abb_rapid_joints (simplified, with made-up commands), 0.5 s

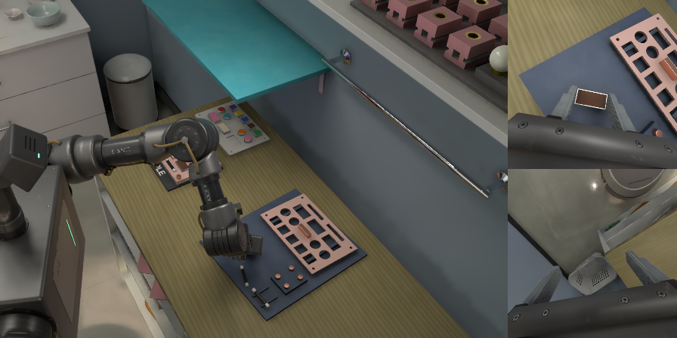R joints -18 134 22 114 -69 37 136, 416 -452 257, 0 0 -100, 0 100 0, 110. L joints 110 -8 -136 95 -76 9 74, 542 180 45, 19 55 -81, 95 -33 0, 51. Torso joints 621. Base. Camera 421 -803 1289, 10 71 -69, 99 -14 0
T_ROB_R: MoveAbsJ [-17.5,134.1,21.9,113.7,-68.9,36.7,136.4], v10, fine, tool0;
T_ROB_R: g_MoveTo 110.0;
T_ROB_L: MoveAbsJ [110.4,-7.6,-135.7,94.8,-76.2,8.9,74.2], v10, fine, tool0;
T_ROB_L: g_MoveTo 50.7;
Set_torso [620.6];
Set_base [0.0,0.0,0.0];

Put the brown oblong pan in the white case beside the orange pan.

T_ROB_R: MoveAbsJ [-17.6,134.1,21.9,113.7,-68.8,36.7,136.5], v10, fine, tool0;
T_ROB_L: MoveAbsJ [114.9,7.6,-140.9,109.6,-70.6,-6.3,63.8], v200, fine, tool0;
T_ROB_L: g_MoveTo 45.4;
